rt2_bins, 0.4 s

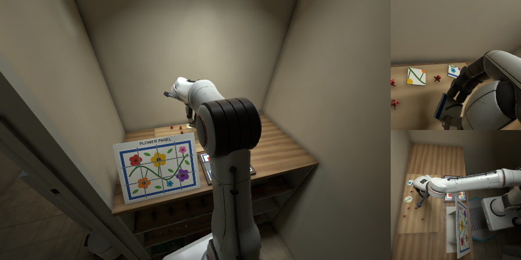R 697 -159 1003, 0 0 -100, 58 -82 0, 34, tips 21 40 176, 34 93 177, 9 96 178, -14 60 80, -31 59 72. Base. Camera 21 122 1517, 72 -30 -62, -39 -92 0

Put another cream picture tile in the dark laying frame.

0 45 104 127 128 128 187 220 128 128 128 128 128 128 128 128 128 128 128 128 128 128 128 128 128 128
